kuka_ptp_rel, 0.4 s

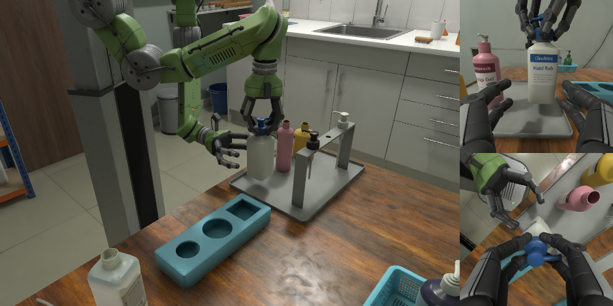R joints -12 -14 33 95 115 155 104, 408 -127 189, -3 1 -100, 92 38 -2, 10, tips 19 -14 146, 18 13 147, -18 15 146, -18 -15 146. L joints -72 -19 28 31 34 73 37, 361 -90 85, 89 -45 -1, -45 -89 0, 82, tips 19 49 147, 18 -49 146, -18 -49 146, -18 49 147. Torso joints 825. Base. Camera 555 -919 558, -25 84 -48, 96 27 -2

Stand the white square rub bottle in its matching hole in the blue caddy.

R: PTP_REL {A1 11.61, A2 -4.60, A3 6.03, A4 -0.85, A5 -1.89, A6 1.40, A7 -13.66}
R: GRIP(0.0)
R: SET_thumb({thumb_x 0.1, thumb_y 1.1, thumb_z 0.0})
R: SET_index({index_x 0.0, index_y -1.1, index_z 0.0})
R: SET_ring({ring_x 0.0, ring_y 1.0, ring_z -1.0})
L: PTP_REL {A1 7.78, A2 -12.63, A3 4.52, A4 8.70, A5 -5.55, A6 -5.37, A7 4.95}
L: GRIP(82.4)
